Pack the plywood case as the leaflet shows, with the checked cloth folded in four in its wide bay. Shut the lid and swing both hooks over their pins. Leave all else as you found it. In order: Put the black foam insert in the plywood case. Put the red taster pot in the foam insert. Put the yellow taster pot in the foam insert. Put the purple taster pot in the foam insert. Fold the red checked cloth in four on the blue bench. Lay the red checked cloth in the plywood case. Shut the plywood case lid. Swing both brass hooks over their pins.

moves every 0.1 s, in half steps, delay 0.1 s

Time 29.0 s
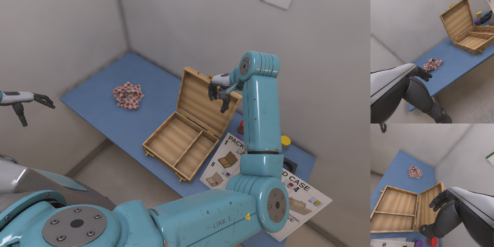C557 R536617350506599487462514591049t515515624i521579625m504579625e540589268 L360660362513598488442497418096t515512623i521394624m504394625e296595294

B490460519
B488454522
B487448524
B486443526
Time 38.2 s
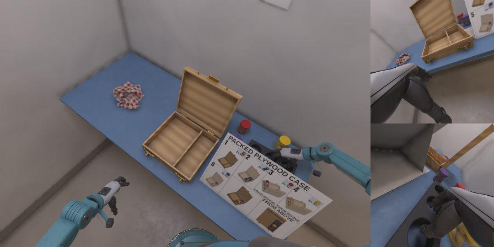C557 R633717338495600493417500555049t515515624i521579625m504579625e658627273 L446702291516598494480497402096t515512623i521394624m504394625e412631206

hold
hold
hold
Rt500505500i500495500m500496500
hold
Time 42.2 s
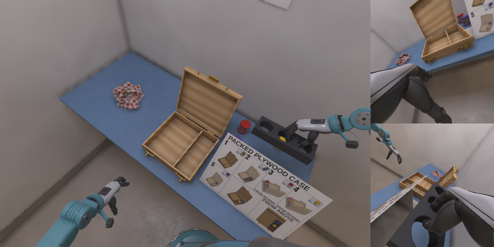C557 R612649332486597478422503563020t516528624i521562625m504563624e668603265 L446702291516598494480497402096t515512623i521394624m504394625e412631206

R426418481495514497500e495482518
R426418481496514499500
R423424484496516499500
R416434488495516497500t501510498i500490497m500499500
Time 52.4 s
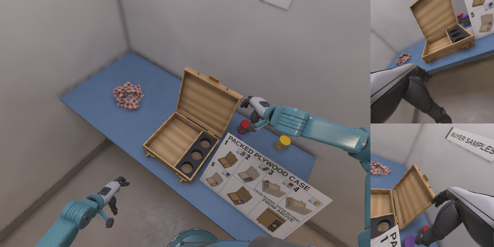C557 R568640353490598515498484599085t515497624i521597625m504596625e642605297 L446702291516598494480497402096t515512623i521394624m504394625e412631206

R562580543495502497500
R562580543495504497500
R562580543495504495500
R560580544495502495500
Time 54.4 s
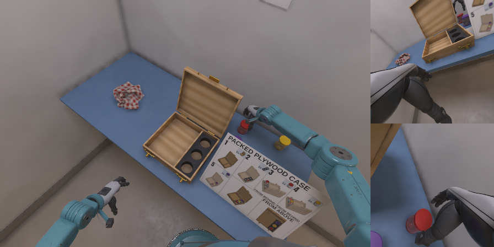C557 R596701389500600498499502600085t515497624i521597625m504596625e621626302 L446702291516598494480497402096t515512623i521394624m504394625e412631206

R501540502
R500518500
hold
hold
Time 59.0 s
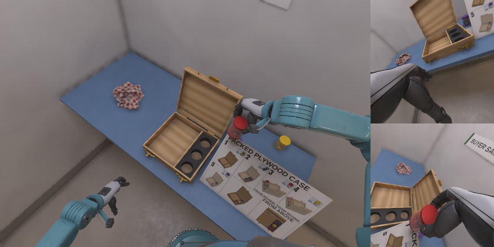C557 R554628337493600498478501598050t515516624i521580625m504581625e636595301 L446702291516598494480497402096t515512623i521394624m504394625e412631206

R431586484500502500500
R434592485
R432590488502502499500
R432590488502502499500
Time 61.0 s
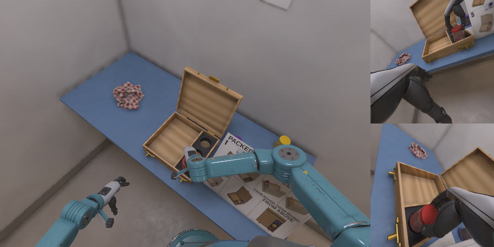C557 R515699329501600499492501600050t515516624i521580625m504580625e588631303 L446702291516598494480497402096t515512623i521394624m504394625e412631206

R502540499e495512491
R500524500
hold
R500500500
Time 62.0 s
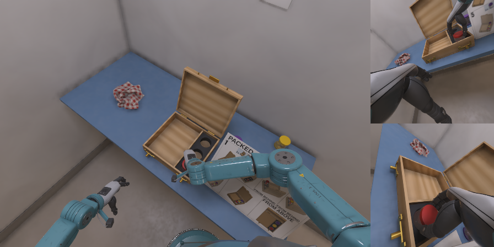C557 R515706329501600500492501600052t515514624i521581625m504581626e587634301 L446702291516598494480497402096t515512623i521394624m504394625e412631206

Rt500498500i500502500m500503500
Rt500494500i500506500m500506500
Rt500492500i500506500m500506500
hold
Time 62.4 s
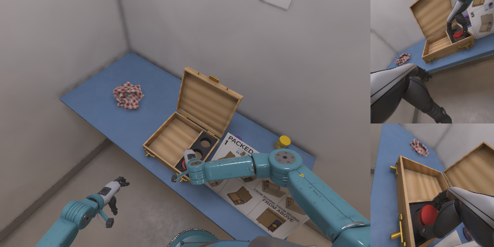C557 R515706329501600500492500600059t515511624i521584625m504585626e587634301 L446702291516598494480497402096t515512623i521394624m504394625e412631206

hold
hold
hold
R500468500t500497500i500503500m500502500
R502434501500498500500t500492500i500508500m500508500
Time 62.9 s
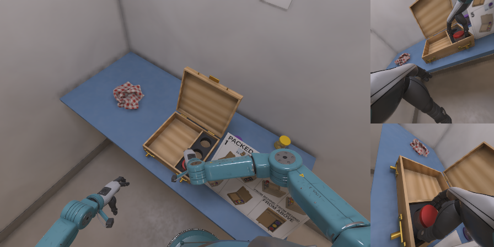C557 R515706329501600500492500600069t515505624i521588625m504589626e587634301 L446702291516598494480497402096t515512623i521394624m504394625e412631206

R509412502502494499500
R517408502505488496500e532446526
R525402501507482494500e539438527
R535400505508478492500e550436523
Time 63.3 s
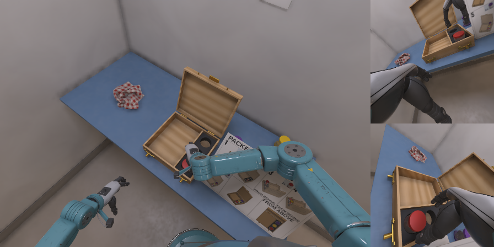C557 R517690330502600502487498599084t515497624i522596625m504596626e592626306 L446702291516598494480497402096t515512623i521394624m504394625e412631206

R541400514505478495500e557436517
R546404523501482496500e561436512
R550408532497486497500e562440506
R552410539496486499500e562444499
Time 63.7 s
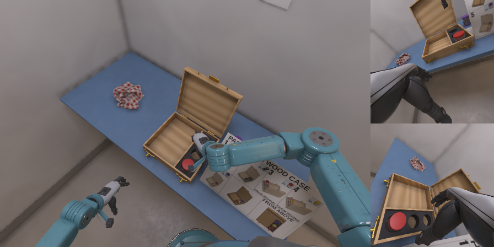C557 R526669332505600506473495596085t515497624i522596625m504597626e603613310 L446702291516598494480497402096t515512623i521394624m504394625e412630206

R551412542496488499500e565446494
R553412541496488499500e556450491
R553412541496488499500e553454488
R553414543496488501500e552458486
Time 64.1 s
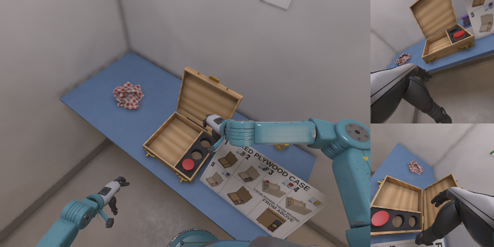C557 R537650341505600504464498593085t515497624i522596625m504597626e617601309 L446702291516598494480497402096t515512623i521394624m504394625e412631206

R559420542496488501500e549462482
R568432541496488499500
R582466533498488499500
R594510524499490498500
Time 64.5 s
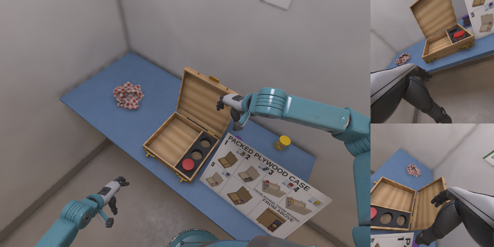C557 R549633350505600502455501589085t515497624i522596625m504597626e627593305 L446702291516598494480497402096t515512623i521394624m504394625e412630206

R598542516501492498500
R594556511501492498500
R591562508501492498500
R589560508502492499500
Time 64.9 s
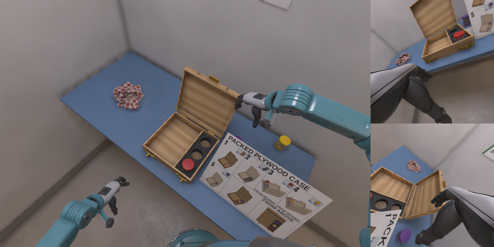C557 R569639354506600502449501586085t515497624i522596625m504597626e642598297 L446702291516598494480497402096t515512623i521394624m504394625e412631206

R590560510502494499500e551518453
R592562510501494498500e545512454
R591562508501492498500e540512456
R591560508502492499500
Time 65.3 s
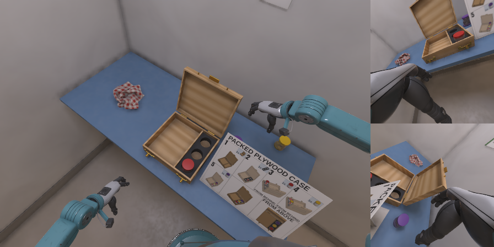C557 R588652356507600504445501583085t515497624i522596625m504597626e654602287 L446702291516598494480497402096t515512623i521394624m504394625e412631206

R591560508502492499500
R592562510501494498500
R592562510501494498500
R592562510502492499500
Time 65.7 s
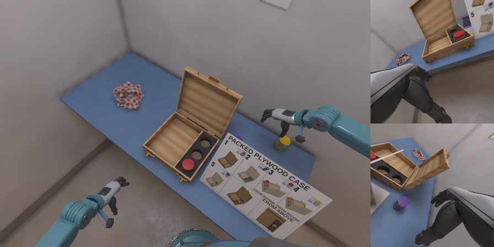C557 R607665358507600505440500580085t515497624i522596625m504597626e660606279 L446702291516598494480497402096t515512623i521394624m504394625e412631206

R590562510504492499500
R589564513503494497500
R583568514503496497500
R578574518504496499500
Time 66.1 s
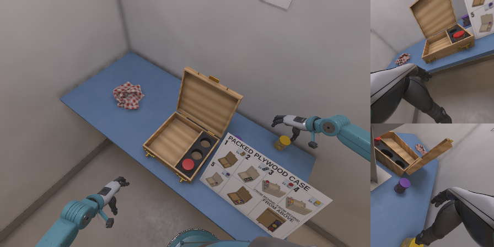C557 R627678360508599507436499577085t515497624i522596625m504597626e662609275 L446702291516598494480497402096t515512623i521394624m504394625e412631206

R577578522506498500500
R568574523
R543546513504500499500
R516516504
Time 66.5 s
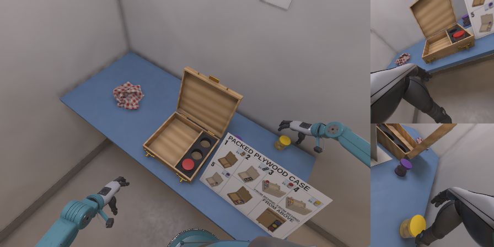C557 R642694365507599510435497576085t515497624i522596625m504597626e658618278 L446702291516598494480497402096t515512623i521394624m504394625e412631206

R502500501
hold
R498504501
R500524500500506500500
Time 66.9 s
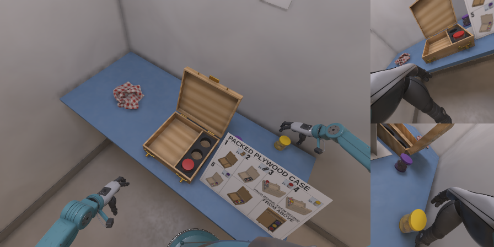C557 R644696365508599511435496576085t515497624i522596625m504597626e657620279 L446702291516598494480497402096t515512623i521394624m504394625e412631206

R502546499501512502500e488518508
R504558501501516504500e484526509
R503554503501514504500
R501534502501508502500
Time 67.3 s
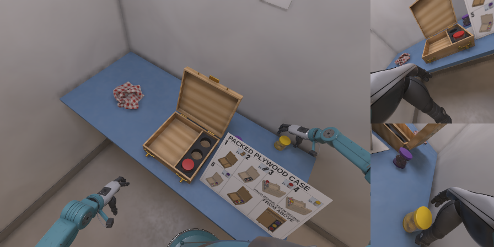C557 R645704365507599511440495580085t515497624i522596625m504597626e655623280 L446702291516598494480497402096t515512623i521394624m504394625e412631206

R500512500502504499500
hold
hold
Rt501503500i500497500m500498500
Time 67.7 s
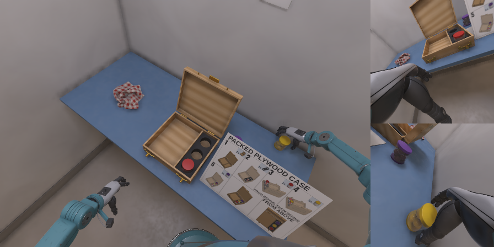C557 R645708366507599512444494583085t515497624i522596625m504597626e653626280 L446702291516598494480497402096t515512623i521394624m504394625e412631206

Rt501505500i500495500m500496500
Rt500505500m500496500
Rt500505500i500495500m500495500
Rt500505500i500495500m500495500
Rt500505500i500495500m500495500
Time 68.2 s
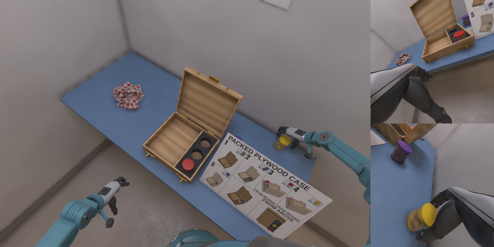C557 R645708366507599512444494583074t515503624i521591625m504592626e653626280 L446702291516598494480497402096t515512623i521394624m504394625e412631206

Rt500504500i500495500m500495500
Rt500504500i500495500m500495500
Rt500504500i500495500m500495500
Rt500504500i500495500m500495500
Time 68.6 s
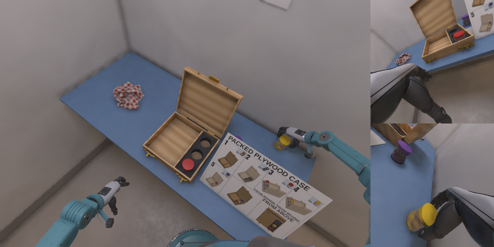C557 R645708366507599512444494583062t515508624i521584625m504586626e653626280 L446702291516598494480497402096t515512623i521394624m504394625e412631206

Rt500504500i500495500m500495500
Rt500504500i500495500m500495500
Rt500499500i499500500m500495500
Ri500501500m500494500
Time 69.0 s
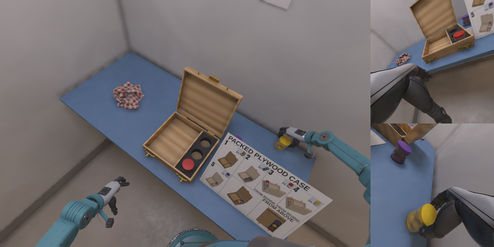C557 R645708366507599512444494583054t515511624i521580626m504579626e653626280 L446702291516598494480497402096t515512623i521394624m504394625e412631206

Rm500494500
Rt500504500i500498500m500499500
Rt500513499i500493499m500498499
Rt501521497i499488498m500496498
Rt501521497i499487498m500493498
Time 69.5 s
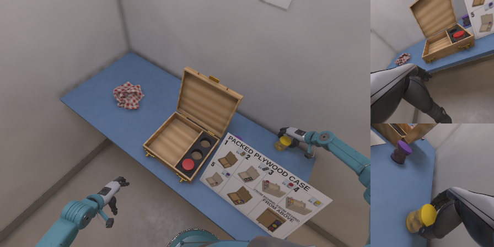C557 R645708366507599512444494583051t515511624i521579625m504576626e653626280 L446702291516598494480497402096t515512623i521394624m504394625e412631206

Rt501521497i500486498m500491498
hold
Ri500486498
Rm501492498
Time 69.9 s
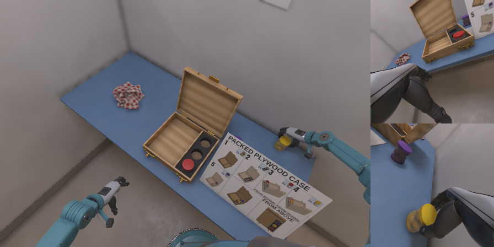C557 R645708366507599512444494583049t515513624i521578625m504575625e653626280 L446702291516598494480497402096t515512623i521394624m504394625e412631206

R498494501
R498470499
R496444495
R483424482501500502500
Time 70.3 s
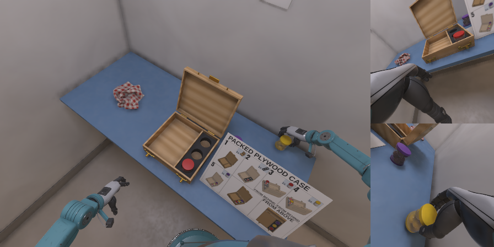C557 R645704365507599512444494583049t515513624i522578625m504575625e655624280 L446702291516598494480497402096t515512623i521394624m504394625e412631206

R464416466501500504500
R449414458502498506500
R439416461502498508500
R427422470499500504500
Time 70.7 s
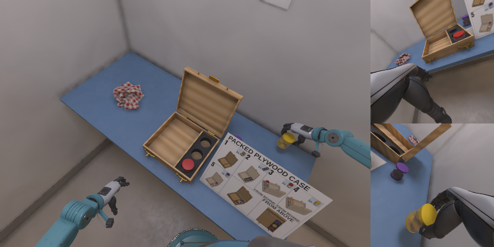C557 R637687359505599513444492582049t515513624i522578625m504575625e664612272 L446702291516598494480497402096t515512623i521394624m504394625e412631206

R418428481
R409432492498502501500
R406436499496502499500e489484526
R405438501496502499500
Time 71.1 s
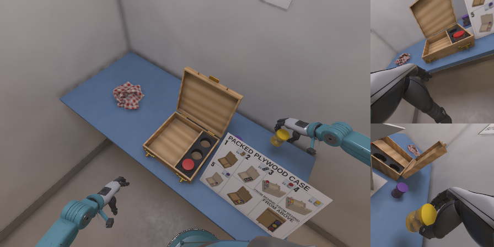C557 R619672355504599512444492583049t515513624i522578625m504575625e666606269 L446702291516598494480497402096t515512623i521394624m504394625e412631206

R405438501498502499500
R405438501498502499500
R407438501496502499500
R405438501
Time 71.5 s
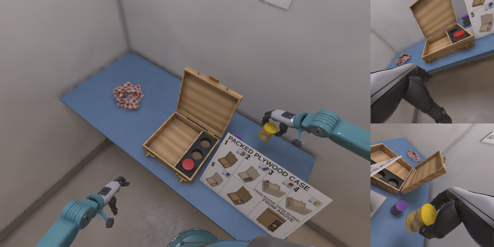C557 R599659355505599510446495584049t515513624i522578625m504575625e661604278 L446702291516598494480497402096t515512623i521394624m504394625e412631206

R404438499498500499500
R404438499497502497500
R407438501
R407438501498502499500e436468555
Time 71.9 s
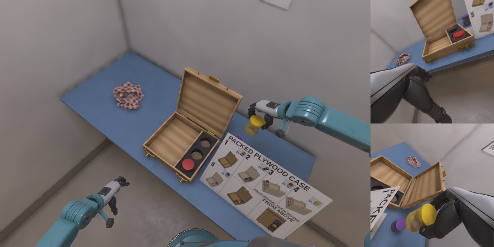C557 R579646355507599508447497585049t515513624i522578625m504575625e652601289 L446702291516598494480497402096t515512623i521394624m504394625e412631206

R407438501t502521497
R405438501498502499500
R404440499498502499500
R403448496497502497500
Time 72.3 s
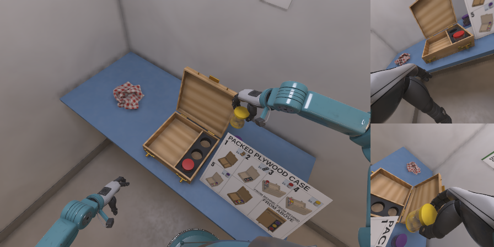C557 R560633355508599506448499585049t515513624i522578625m504575625e637595301 L446702291516598494480497402096t515512623i521394624m504394625e412631206

R402464490
R413506476504508499500e428488524
R426550465508514500500e445510517
R440578456511516501500e456530514
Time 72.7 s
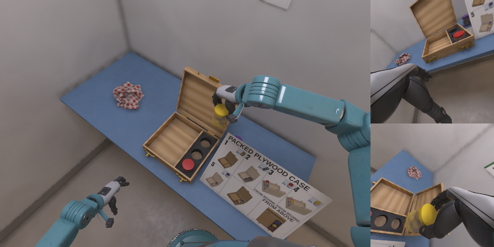C557 R540630351510599506452500588049t515513624i522578625m504575625e619590308 L446702291516598494480497402096t515512623i521394624m504394625e412631206

R448588456511514501500e456540512
R456594460511514501500e455546510
R462598467509514502500e452552507
R472606483504512501500e461558502
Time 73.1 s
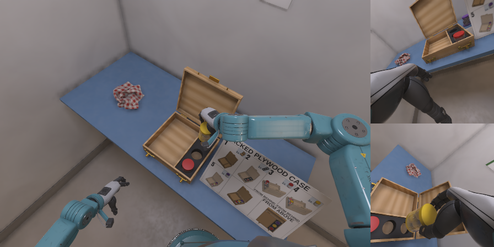C557 R530649343510599513461492592049t515513624i522578625m504575625e609598310 L446702291516598494480497402096t515512623i521394624m504394625e412631206

R484608500501508502500e470558498
R495610512496506501500e482560495
R501608520494506502500e485560492
R504608524497506503500e487558489
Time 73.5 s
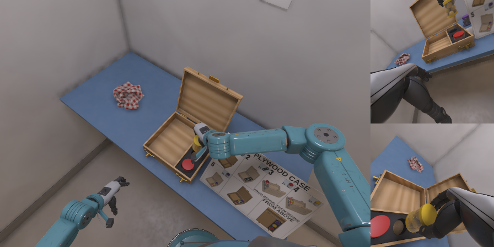C557 R527672343511599511468493594049t515513624i522578625m504575625e602610310 L446702291516598494480497402096t515512623i521394624m504394625e412631206

R504602524497506503500e486554487
R504572515e489538491
R502538506
R500512500
